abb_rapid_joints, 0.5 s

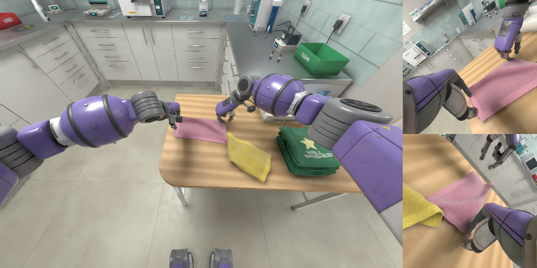R joints 97 24 -85 53 94 -57 -67, 635 -124 824, 19 -25 -95, 9 97 -24, 10, tips 15 29 125, 15 64 126, 6 44 75, -10 40 66. L joints 87 43 -77 108 33 -66 61, 555 106 887, 8 -2 -100, -98 17 -9, 17, tips 15 -25 124, 15 -69 125, 6 -43 74, -10 -40 66. Torso joints 433. Base. Head 0 52. Camera 161 0 1309, 62 0 -78, 0 -100 0
T_ROB_R: MoveAbsJ [96.9,23.9,-84.7,53.3,93.7,-56.6,-66.8], vmax, fine, tool0;
T_ROB_R: g_MoveTo 10.3;
T_ROB_R: Set_thumb [14.8,28.7,124.5];
T_ROB_R: Set_index [15.3,64.4,125.6];
T_ROB_R: Set_middle [6.4,43.6,74.7];
T_ROB_R: Set_ring [-10.2,40.0,66.0];
T_ROB_L: MoveAbsJ [86.9,43.3,-76.6,108.5,32.7,-65.9,60.6], vmax, fine, tool0;
T_ROB_L: g_MoveTo 16.5;
T_ROB_L: Set_thumb [14.6,-24.8,124.4];
T_ROB_L: Set_index [15.0,-69.4,125.1];
T_ROB_L: Set_middle [6.2,-43.2,74.4];
T_ROB_L: Set_ring [-10.0,-40.3,65.7];
Set_torso [433.1];
Set_base [0.0,0.0,0.0];
Set_head [-0.1,51.7];

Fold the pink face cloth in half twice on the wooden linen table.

T_ROB_R: MoveAbsJ [96.5,25.7,-85.5,58.1,91.9,-55.6,-63.2], vmax, fine, tool0;
T_ROB_R: g_MoveTo 10.0;
T_ROB_R: Set_thumb [14.9,28.9,124.5];
T_ROB_R: Set_index [15.2,64.8,125.7];
T_ROB_R: Set_middle [6.0,43.6,75.0];
T_ROB_R: Set_ring [-10.2,40.0,66.1];
T_ROB_L: g_MoveTo 16.9;
T_ROB_L: Set_thumb [14.8,-24.8,124.4];
T_ROB_L: Set_index [14.7,-69.2,125.1];
T_ROB_L: Set_middle [6.1,-43.3,74.6];
T_ROB_L: Set_ring [-10.0,-40.7,65.0];
Set_base [0.0,-0.1,0.0];
